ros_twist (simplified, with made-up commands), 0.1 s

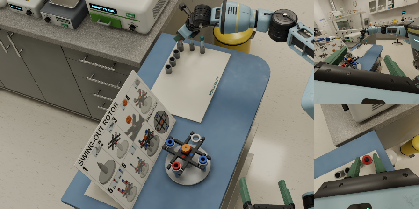R 607 -714 1002, 45 -37 -81, -64 -77 -1, 37. L 425 116 1226, 6 -100 -7, -93 -3 -37, 110. Base. Camera 616 591 2296, 7 -59 -81, -99 4 -11

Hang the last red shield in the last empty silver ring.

right_twist: {linear: {x: 0.000, y: 0.000, z: 0.000}, angular: {x: 0.00, y: 0.00, z: 0.00}}
right_gripper: {position: 0.021}
left_twist: {linear: {x: 0.000, y: 0.000, z: 0.000}, angular: {x: 0.00, y: 0.00, z: 0.00}}
left_gripper: {position: 0.110}
cmd_vel: {linear: {x: 0.000, y: 0.000}, angular: {z: 0.00}}
